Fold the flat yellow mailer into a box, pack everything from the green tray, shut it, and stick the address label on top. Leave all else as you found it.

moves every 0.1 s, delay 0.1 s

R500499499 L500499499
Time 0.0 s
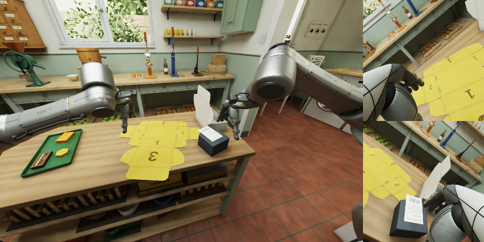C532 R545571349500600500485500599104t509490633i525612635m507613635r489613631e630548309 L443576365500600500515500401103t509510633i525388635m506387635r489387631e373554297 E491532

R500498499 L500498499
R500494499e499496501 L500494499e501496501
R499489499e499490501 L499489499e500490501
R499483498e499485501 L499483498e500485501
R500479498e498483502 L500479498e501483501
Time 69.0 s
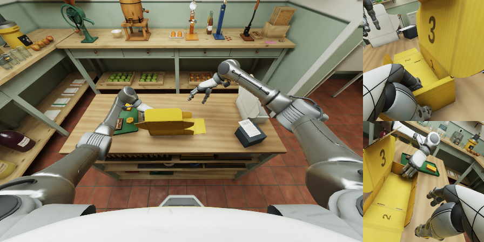C552 R533632387500599486404503526068t518547635i527634623m506629633r487618629e605586317 L451665367502594466400502500004t518456633i525436635m506435633r489435631e413617304 E500552

Ri500506494m500508493r498510492 Lt495483493
Rt501506494i501500500m500497502 Lt494483493
Rt500500498i502489510m500455520r501478515 Lt494483493
Rt499492499i503479517m500401504r504423517 Lt494483493m500504498
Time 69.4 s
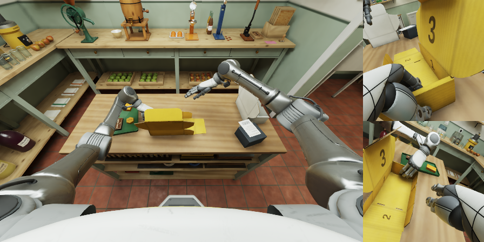C552 R533632387499599486404503526039t530601605i529653607m505659617r481652610e605586317 L451665367502594466400502500004t518456633i525436635m506435634r489435631e413617304 E500552

Rt498485499i502478517m501395461r507393478 Lt494483493
Rt498486499i501477513m502433434r507416441 Lt494483493
Rt498490500i500484508r504465440 Lt494483493
Rt499495501 Lt494483493
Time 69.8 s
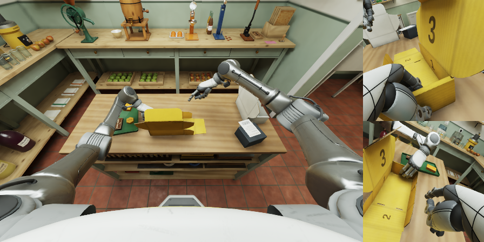C552 R533632387500599486404503526000t528590602i532628627m506545590r489544595e605586317 L451665367502594466400502500004t518456633i525436635m506435633r489435631e413617304 E500552

Rt500498500m500500494r500501491 Lt494483493
R499500498t500499500r500501497 Lt494482492i498514495
R494510491501497500500 Lt495479490i497516494m500505498
R487523481502493500500m500500498 Lt495476488i497517493m500506497r500502500
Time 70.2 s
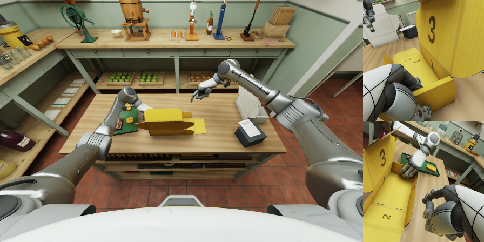C552 R533632387499599486404503526000t527586602i531619631m506544572r490541564e605586317 L451665367502594466400502500004t518456633i525436635m506435633r489435631e413617304 E500552

R482530475503491500500m500500498 Lt495474488i497518493
R481531474503491501500 Lt495476489
R481532474503491501500 Lt493484494i498513496m500503499
R481532474503491501500 Lt493484493i498513495
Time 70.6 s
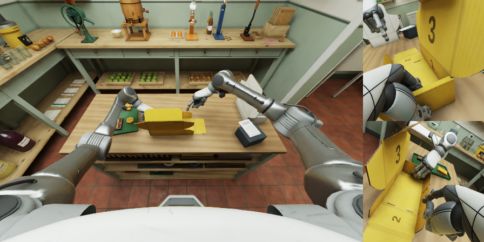C552 R528642380501599489401502517000t527586602i531619631m506544571r490541564e605593313 L451665367502594466400502500003t518455632i525436635m506435633r489436631e413617304 E500552

R482532475503492501500 Lt493482493i498514495m500504499
R482531475503492501500 Lt494479491i498516494m500505498r500502499
R488534482502494501500 Lt494476488i497517493m500506497r500503499
R495536492 Lt495474487i497518492
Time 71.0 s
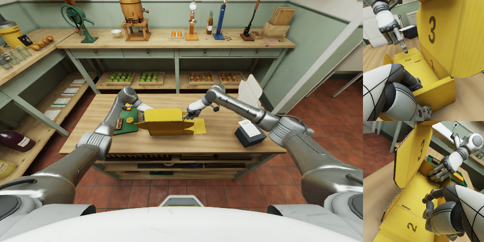C552 R519658369500600494400500503000t527586602i531619631m506544571r490541564e602602309 L451665367502594466400502500004t518456633i525436635m507436633r489436631e413617304 E500552

R499532498 L500499499503498495500t494475488i497518493r500502499
R501523499e492506500 L499499498507496490500t492484493i498513495m499503498r500501500
R500511499 L497499496509495487500t493482492i498514495m499504498
L497500497509494485500t493482492
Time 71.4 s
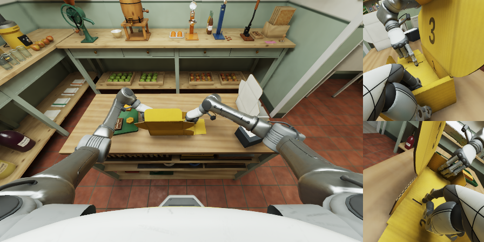C552 R517670367499600494400499500000t527586602i532619631m506544571r490541564e599607307 L451665367510595470400509497004t518456633i525436635m507435633r489435631e412620301 E500552

Ri499498501 L498500498509494485500t492481492r500503499e502517482
Ri499498501 L498501498510495486500t492482492i498513495
L498502498510496486500t493479491i497515494m500506498r500505498
R500505499500500496500i498497501 L498504498511498486500t494476489i497517493m500507497
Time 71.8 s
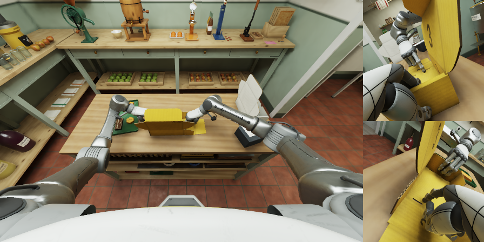C552 R517670368497600495400497500000t527586602i532620630m506544571r490541564e600608307 L450665367531594485405530492004t518456632i526436635m506435634r489434632e411627293 E500552

L499506498508499490500t494475488i497518492m500508496r500507497
Ri498496502 L500509499t494476489
L501511499t493476489i497519493
L501514499t503473488m500506497r500507498
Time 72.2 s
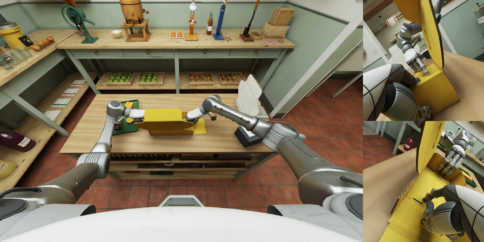C552 R517671368497600494400497500000t527586602i531621630m506544571r490541564e599608308 L450665367543590494410542493004t518455632i526435635m506435634r489434632e412630290 E500552

Ri499495502 L501517499t503473488
Ri499494502 L501520499t503474488
Lt503474488r500508497
Lt502475488
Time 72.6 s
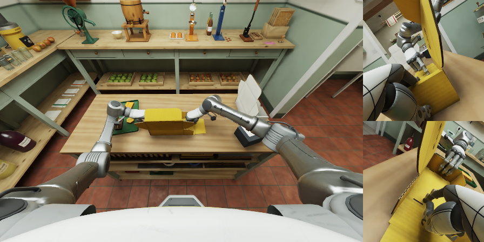C552 R517671369497600495400497500000t527586602i530620630m506544571r490541564e598608309 L450666369542590494409542493004t518454631i526434635m507433634r489433633e411629292 E500552

L502513499t502475489
Ri500494503 L502505498t502475489m499508497r500508497
Ri499493503 L502503499t502475489
L502503499t503474488
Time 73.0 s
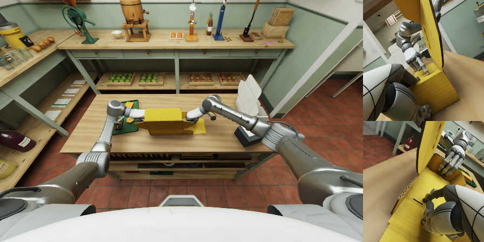C552 R517670369497600495400497500000t527586602i532620631m506544571r490541564e599608309 L450666368542591494409541493004t518454631i526434635m507433634r489433633e411629291 E500552

R500505498i498494502 Lt503474488
Ri498494502 Lt503474488m500507497
Ri498494502 L501504499t503474488
L501507499t503474488
L501510499t503474488
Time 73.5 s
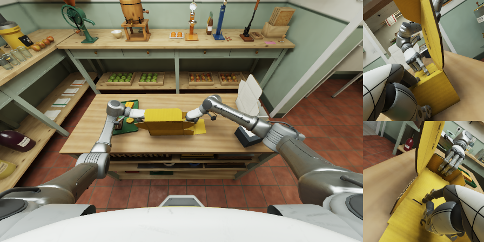C552 R517670368497600494400497500000t527586602i532619631m506544571r490541564e599608308 L450665367542591494409541493004t518455632i526435635m507434635r489433632e411630290 E500552

Ri498493502 L501514499t503474488
L501517499t503474488
L501520499t503474488
L502523499t503474488
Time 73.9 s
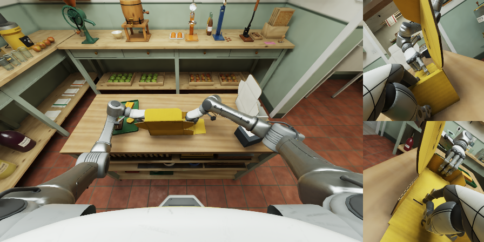C552 R517671369497600495400497500000t527586602i530619631m506544571r490541564e599608309 L450666369542591494409542493004t518454631i526434635m507434635r489433632e411629291 E500552

L502524499t502475489
L502523499t502475489
Ri500492503 L502514498t502476489r500508497
L502505498t502476489e506506496
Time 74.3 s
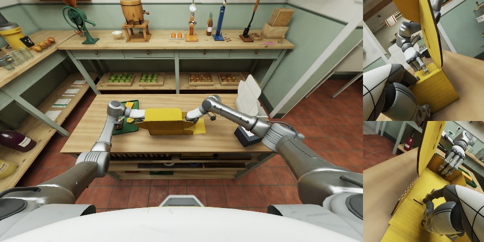C552 R517671369497600495400497501000t527586602i530619631m506544571r490541564e598608310 L449666369542591495409542494003t518453631i526433635m507433635r489432633e411629292 E500552

Ri500492503 L502502499t502475489
Lt502475489
Lt503474488
Ri498492503 Lt503474488
Lt503474488
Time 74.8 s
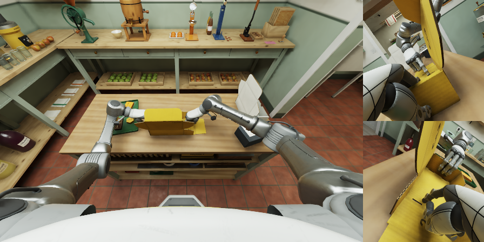C552 R517670368497600494400497500000t527586602i532619631m506544571r490541564e599608308 L450665367542591494409541493004t518454632i526435635m507434635r489433632e412630290 E500552

R501493499i498492503 Lt503474488
R501477499 Lt503474488
R501465500 Lt503474488
R501461499i499496501 Lt503474488
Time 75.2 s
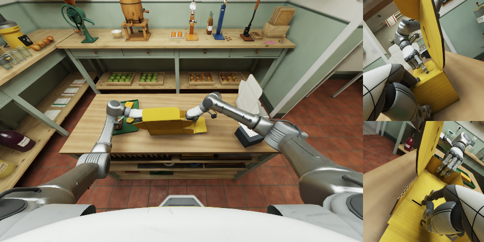C552 R517664367499600494400499500000t527586602i530613633m506544571r490541564e601606308 L450665367543590494410542494003t518454632i526435635m507434635r489433632e412630289 E500552

R507458499i501505498 L503503498t503474487
R515457500i501507497 Lt503474487
R521459503i501507498 Lt503474487
R523461507 Lt503474487
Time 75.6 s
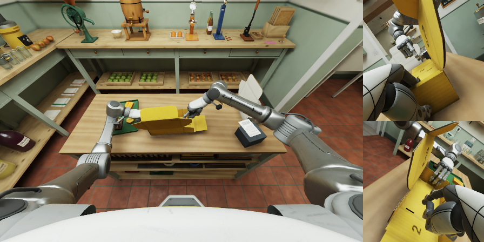C552 R520649367500600495400500500000t527586602i531615632m506544571r490541564e606598310 L450665367544590495410544494003t518454632i526435636m507434635r489433632e413630289 E500552

R526468516 Lt503474487
R529476525 Lt503474487
R530481531 Lt503474487
R529482531 Lt503474487
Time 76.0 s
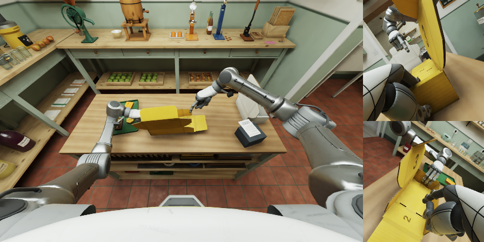C552 R531635374500600495400500500000t527586602i531619631m506544571r490541564e611590312 L450665367544590495410544494003t518454632i526435636m507434635r489433632e412630289 E500552

R521488520 Lt503474487
R509494508 Lt503474487
Lt503474487i496520492
Lt503474487
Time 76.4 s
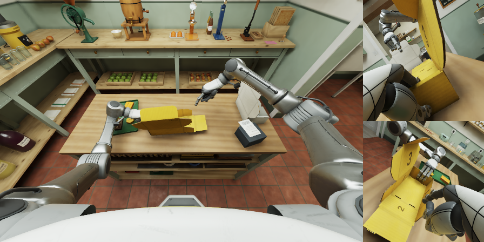C552 R539630383500600494400500500000t527586602i531619631m506544571r490541564e610585315 L450665367544590495410544494003t518454632i526435636m507434635r489433632e412630288 E500552

Lt503474487
Lt503474487
Lt503474487
R499500499 Lt503474487r500507498
Lt503474487
R500500499 Lt503474487
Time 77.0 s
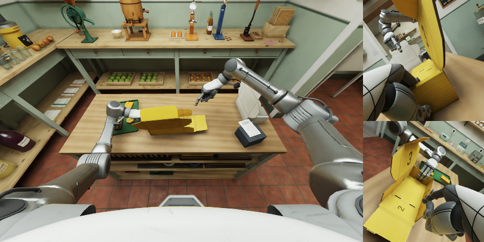C552 R539630383500600495400500500000t527586602i531619631m506544571r490541564e610585315 L450665367544590495410544494003t518454632i525435636m507434635r489433632e412630289 E500552

Lt503474487
Lt503474487
R492501499 L503503499500500503500t503474487
R471505500499502498500 L505505499500500511500t503474487
R453508500498503497500 L506506499500501517500t503474487
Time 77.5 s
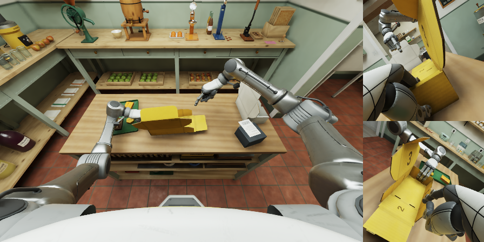C552 R538631383500600495400500500000t527586602i531619631m506544571r490541564e609585315 L450665367543590495410542494003t518454632i525435636m507434635r489433633e412630289 E500552

R445510501499504496500e463504518 L506508499499501520500t502474487
R445510501499504496500e462502517 L505510499499501517500t502474487r500507497
R445510501499504497500 L504510499500501510500t502475488r500508497
R446510501499503497500 L503510499500500504500t502475488r500507497
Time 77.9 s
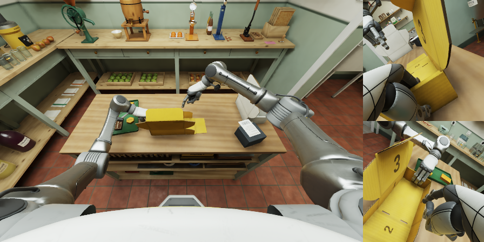C552 R520634384505600492400505505000t527586602i531619631m506544571r490541564e595587323 L451666367522597494402521495003t518453632i525435636m507434634r489434632e411629290 E500552

R446511501499503497500 Lt503475487r500506498
R446510501499504497500 Lt503474487
R446510501499504497500 Lt503474487
R446510501499504496500 Lt503474487
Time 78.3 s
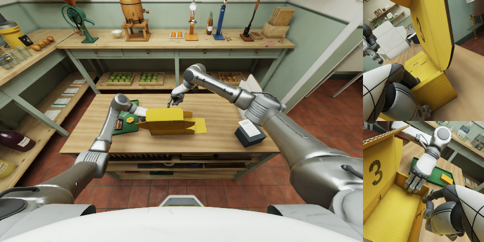C552 R495639384509599488401511510000t527586602i531619631m506544571r490541564e576588328 L452665368517598494402517496003t518454632i525435635m506434634r488434632e411628290 E500552

R446510501499504496500 Lt503474487
R454508501499503497500 Lt503474487
R475504500 Lt503474487
R494501500 Lt503475487
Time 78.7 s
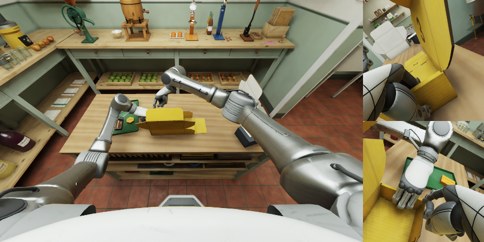C552 R473643384515598485403517515000t527586602i531619631m506544571r490541564e553586330 L452665368517598494402517496003t518454632i525435635m507434634r488434632e411628290 E500552

Lt503475488
Lt503475487
Lt503474487
Lt503474487
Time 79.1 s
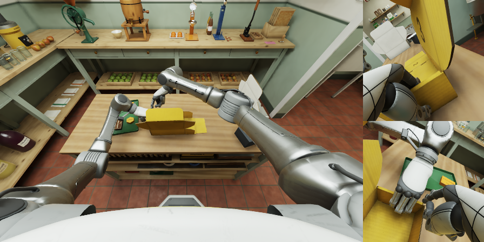C552 R471644385514598485403517515000t527586602i531619631m506544571r490541564e551586330 L452665368517598494402517496003t518454632i525435635m506434634r488434632e411628290 E500552

R501500501 Lt503475487
Lt503475487
Lt503474487
Lt503474488
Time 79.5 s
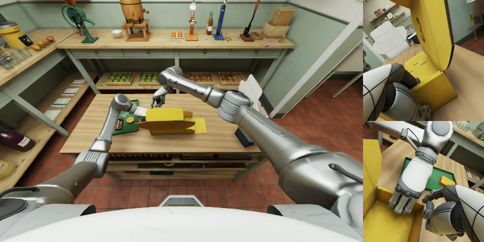C552 R471644385514598486403517515000t527586602i531619631m506544571r490541564e551586330 L452665368517598494402517496003t518454631i525435635m506434634r488434632e411628290 E500552

Lt503475488
Lt503474488
R502506500497500500500 Lt503474487
R502513500493499500500 Lt503474487
R501515499494499500500 Lt503474487
R500512498 Lt503474488
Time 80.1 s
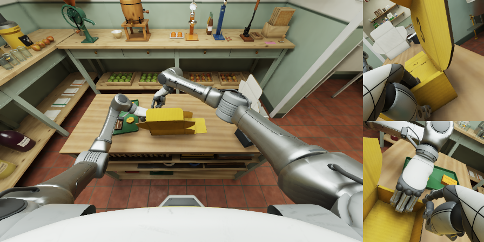C552 R472646385515597481403517514000t527586602i531619631m506544571r490541564e548586330 L452665368517598494402517496003t518454632i525435635m506434634r488434632e411628290 E500552

R501510498 Lt503474488
R501510498i500501499 Lt503474488
R501512497 L502512499t503474487
R501516497i500501499 L502514499t503474487
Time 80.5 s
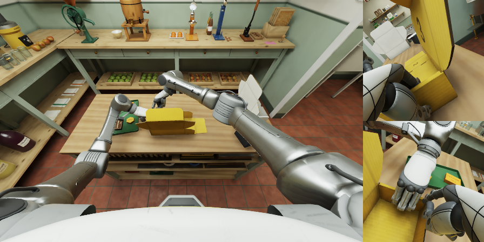C552 R471650385513597479402516513000t527586602i531618631m506544571r490541564e546587329 L452666368517598495402517496003t518454632i525435635m506434634r488434632e411628291 E500552

R501515497 L502516499499500501500t503474487
R500514497i499499501 L503518499t503474487
Ri499499501 L503518499t503474488
Ri499498501 Lt503474488
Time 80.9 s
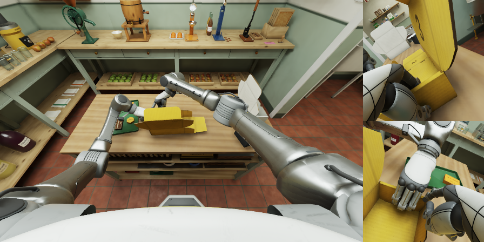C552 R471651385510597480402513514000t527586602i532622629m506544571r490541564e547589329 L451666369517598495402517496003t518454632i525436635m506435634r488435632e410628292 E500552

Ri498496502 L503511499t503474488
L504504499t503474488
Ri497494503 L504502499t503473487
Ri496491504 Lt503472487
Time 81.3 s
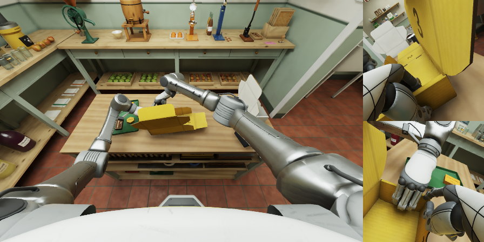C552 R471652385509597479402512514000t527586602i534628627m506544571r490541564e547589329 L451665368517598494402517496003t518456632i525437635m506436633r488436631e410628291 E500552

Ri495488506 Lt503471486
Ri494486506 Lt503471486
R503506497i494485507 Lt503471486
R508492501i494483507e497488505 L502503499500500495500t503471486
